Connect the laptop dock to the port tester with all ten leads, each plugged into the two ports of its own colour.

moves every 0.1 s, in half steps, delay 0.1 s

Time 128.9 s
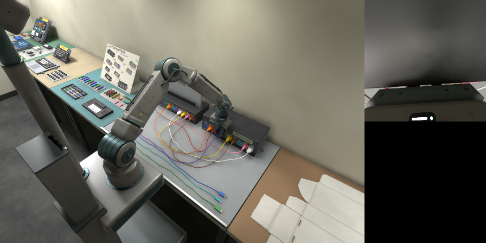C541 R553711464500600501576501435018e486598447

R499500501
R497494500500498500500
R490470498500494500500
R476448495500488500500
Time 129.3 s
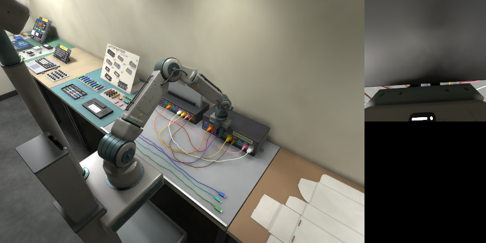C541 R552709464500600501577501436018e485597446

R442450505500478500503
R410468515500468500500
R390486526500464500500e431452499
R387496528500462500500
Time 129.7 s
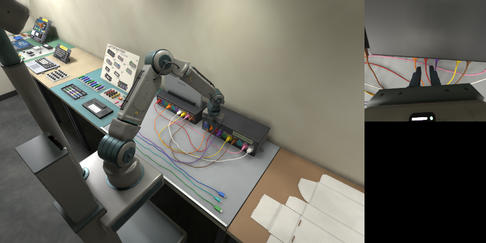C541 R537702467500600501588501452021e474586443

R387502528500462500500
R389502527500462500500
R387500525499464501500
R387500528499464501500
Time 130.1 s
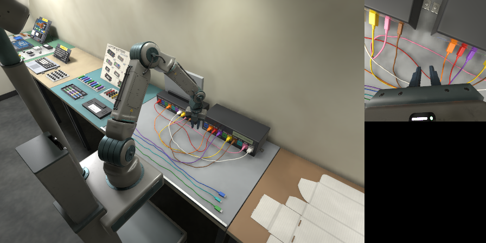C541 R513702472500600501597500477021e462579442

R387502528500462500500
R389502527500462500500
R389502527500464500500e442486496
R387502528500464500500e441490498
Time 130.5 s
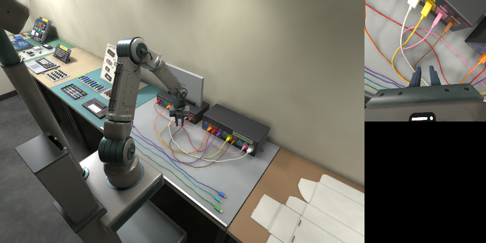C541 R491702477500600501600500503021e451574440

R387502528500462500500
R387500528499462501500
R389502527499464501500
R387502528500464500500
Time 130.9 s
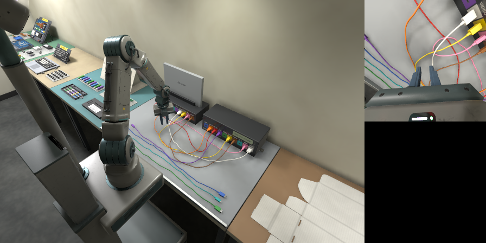C541 R467703483500600500596500529021e440573440

R389502527500462500500
R389500527500462500500
R387502528500464500500e445504502
R387504528500464500500e443508503
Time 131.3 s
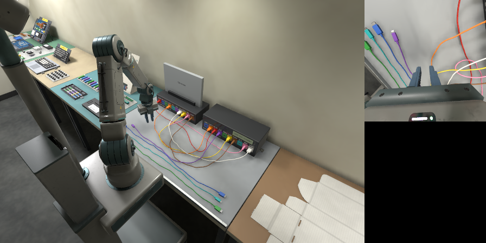C541 R444703488500600500585500553021e429573439

R389510527499462501500e447514508
R397518524499464501500
R424532518500470500500
R453538511501478501500
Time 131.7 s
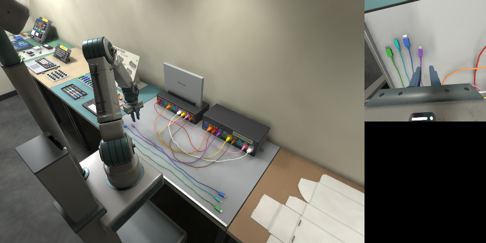C541 R424707493500600500569500572021e420577442

R483528505501488501500
hold
R501500499
hold
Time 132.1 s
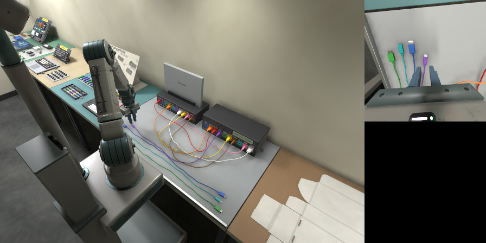C541 R422710494500600500565500576021e419579444

hold
hold
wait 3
R499504501500510500500
R496512504500518500500
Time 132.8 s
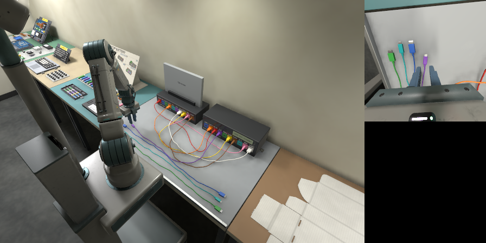C541 R422710494500600500567500574021e419579445

R491516505500524500500
R493518507500522500500
R496522504500516500500
R499526501
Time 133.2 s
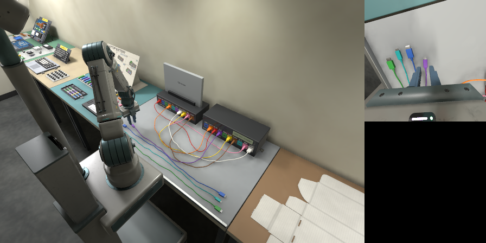C541 R420714495500600500577500564021e417582447

R499530499
R500530500
R500526500
R500518500
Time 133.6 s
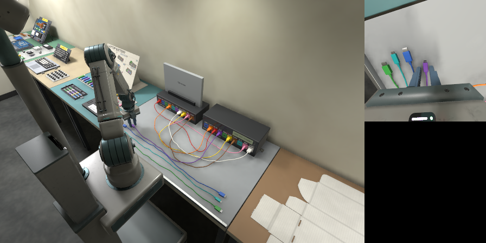C541 R420720495500600500577500563021e416586451

R500508500
hold
R501502499500500500479
hold
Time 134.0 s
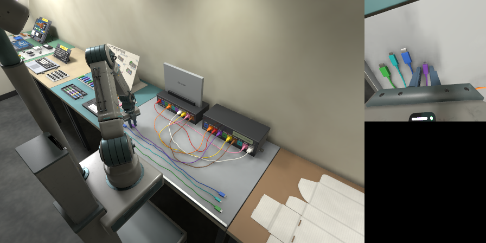C541 R420721495500600500577500563013e417586451

hold
hold
R500496500
R500474500500506500500
R503448500500514500500
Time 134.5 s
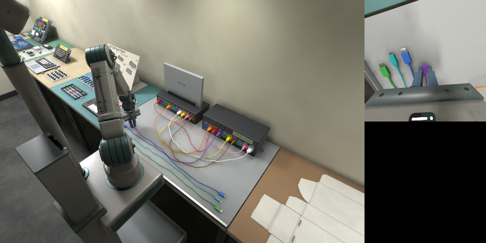C541 R420720495500600500578500562012e417585450

R510430502500526500500
R522428507500536500500
R542440513500540500500e500474473
R557456518500540500500e508486488
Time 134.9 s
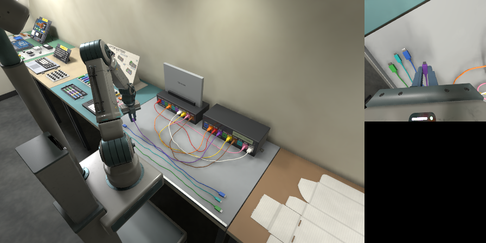C541 R424706496500600500590500543012e417578443

R569472521499540499500
R574486521499540499500
R576494523500540500500
R576498523500540500500
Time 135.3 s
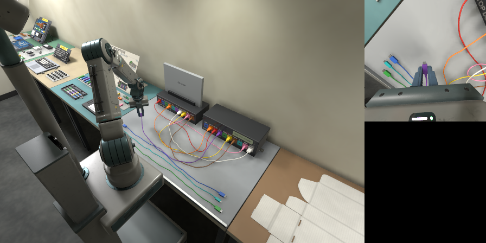C541 R439702500500600500599500516012e421579444

R576500523500540500500
R576502523501540499500
R576500523501540499500
R576498523500540500500
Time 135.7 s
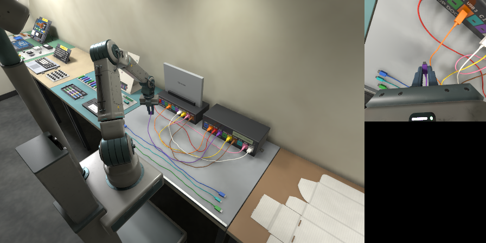C541 R454702505500600500599500488012e426582449

R577500521500538500500
R576502523500540500500e522528526
R576504523501540499500e522532529
R574506524501540499500
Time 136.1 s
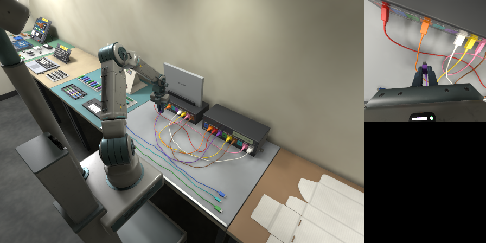C541 R469702510500600500592500461012e431588455

R571516524500540500500
R566526524500538500500
R549538523500530500500
R535540520501520499500
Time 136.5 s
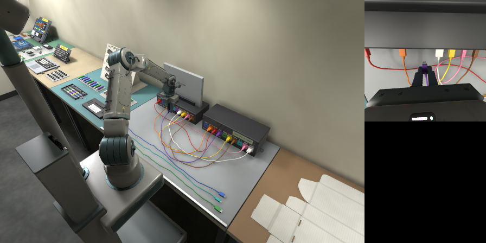C541 R483707515500600500579500438012e437596461

R518528513501510499500
R508512509
R504500504
R501500501500500500500
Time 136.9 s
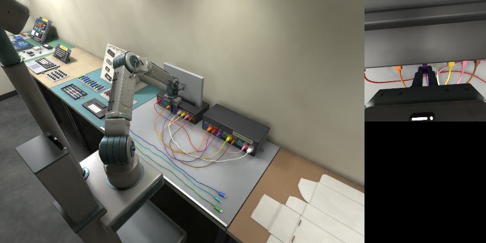C541 R485711518500600500576500435012e439600464

hold
hold
hold
R504500504501500501500
R507500507
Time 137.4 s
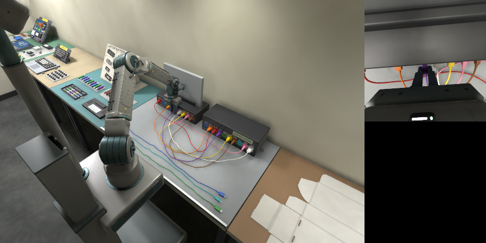C541 R485711518500600500576500435012e439600464

R510500510501502501500
R509500513
R515500519
R519500521
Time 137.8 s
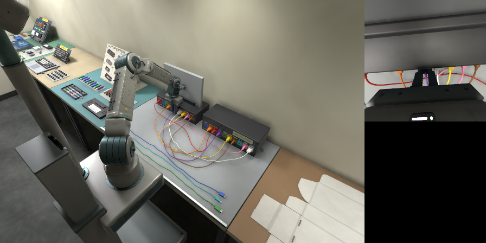C541 R487711520499600501575501434012e441602465

R519500521
hold
R508500506
R500500497
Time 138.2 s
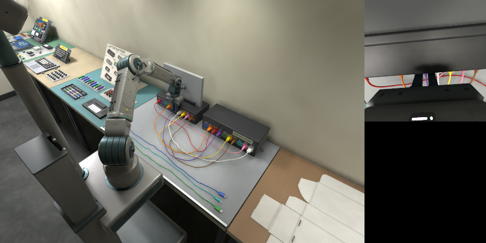C541 R488711521498600500575501434012e442603466

R497500494
hold
hold
R499500496500500500510
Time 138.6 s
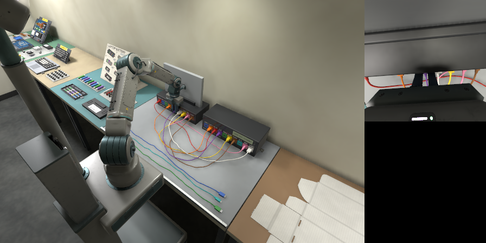C541 R488711521500600502575502434012e442602465

R499500496500500500506
R500498497
hold
R500494497
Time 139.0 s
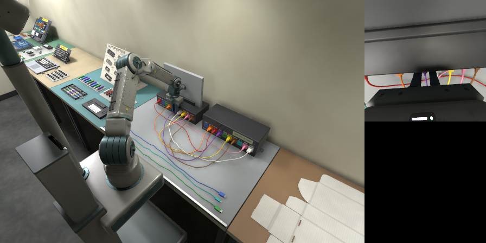C541 R488711520499600502575502434018e442602465

R499472490500504500500e486484491
R500448476500510500506
R513450444499520499500
R529466413500528500500
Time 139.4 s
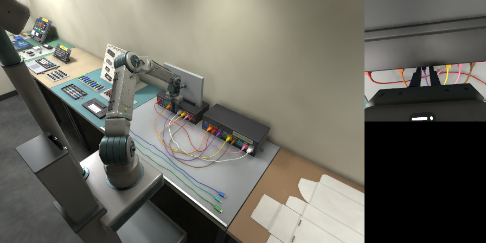C541 R487704517500600502572502431024e439595461

R539488395499532501500
R542496393499532501500
R545500393497532500500
R545500393500532500500e519472474
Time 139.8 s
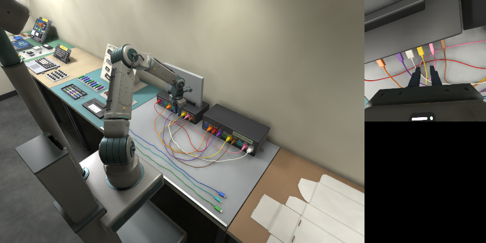C541 R495702496500600501556501417024e443586454

R545502393500532500500
R544502394500530500500
R544500394497530500500
R544500391497532500500
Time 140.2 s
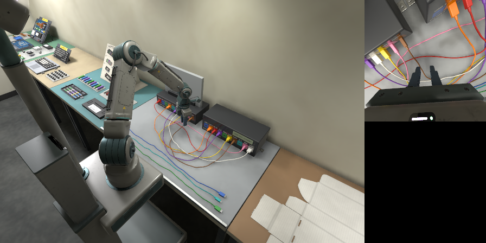C541 R505702475500600502536502407024e449581448

R544502394500532500500
R544502394500532500500
R545500393500532500500e540492479
R542500393499532501500e543496482
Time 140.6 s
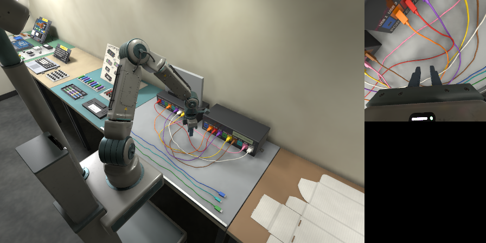C541 R514702453500600501514501401024e457578443

R544502394499532501500
R545502393499532499500
R545502393499532499500
R542500393500532500500
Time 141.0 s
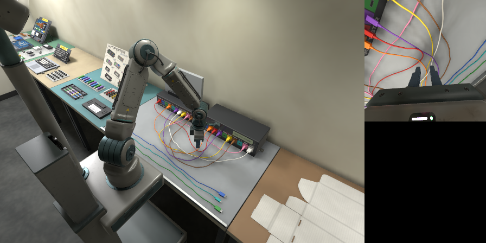C541 R523703431500600501491501400024e468577437

R544502394499530501500e556510475
R544502394499530501500e557514477
R544502394499532499500e559516475
R544500394499532499500
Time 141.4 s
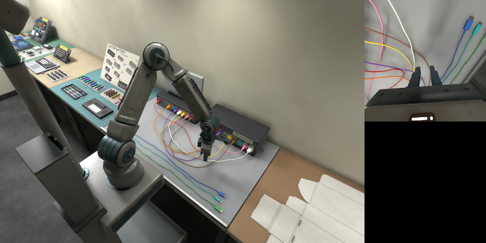C541 R532703410500600500470500405024e480579432

R544500394500532500500
R544502394500532500500
R544510394500532500500
R539518401499530501500
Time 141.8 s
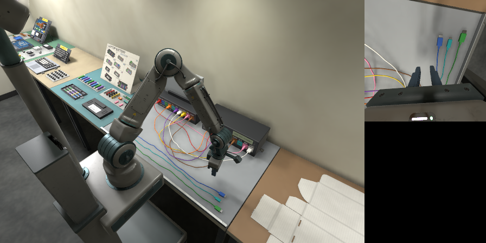C541 R541703388500600501449501414024e494584424

R528532427499526501500e557542477
R516538458499518499500e543538487
R506528483499510499500
R503510494
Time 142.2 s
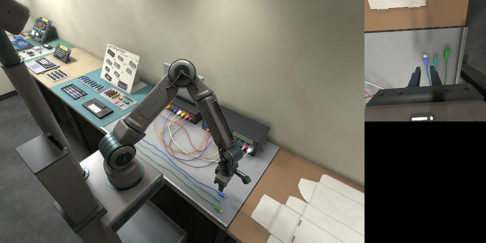C541 R547710375500600500435500424024e503591420

hold
hold
R500518503500494500500
R497536503500488500500
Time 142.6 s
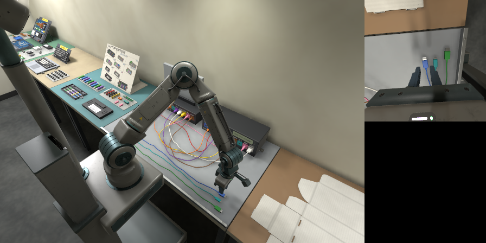C541 R547711375500600500435500424024e504592420

R497550503500490500500
R499548501500494500500
R500536500
R500522500
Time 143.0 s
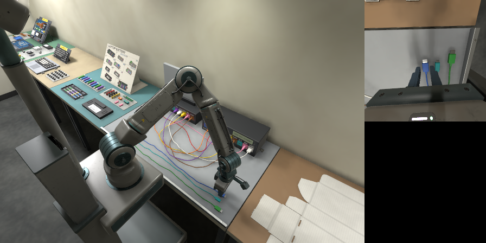C541 R546720375500600500440499420024e508596419

hold
hold
hold
R499504501500500500476
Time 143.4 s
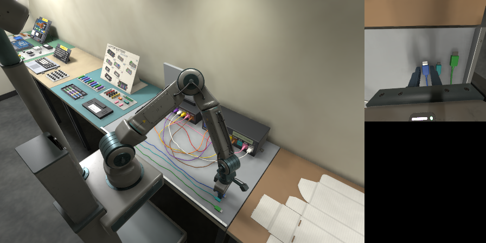C541 R547721375500600500440500420024e509596418

hold
hold
hold
R499500499
R499474501500494500500
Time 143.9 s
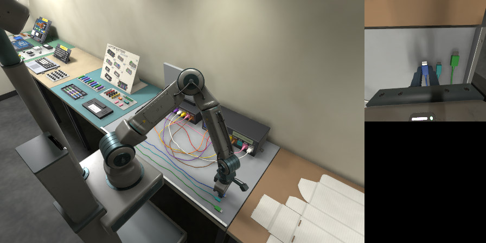C541 R547721375501600500440500420016e509596418

R498444504500486500500
R496420523500474500500e448450518
R493418542499466501500
R489438570499462501500
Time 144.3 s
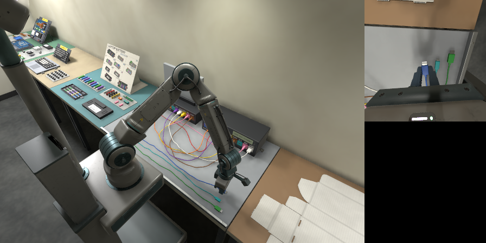C541 R546710378501600500450500413016e499587421

R484462589500460500500
R482484598501460501500
R481494603501460501500
R482500604500462500500
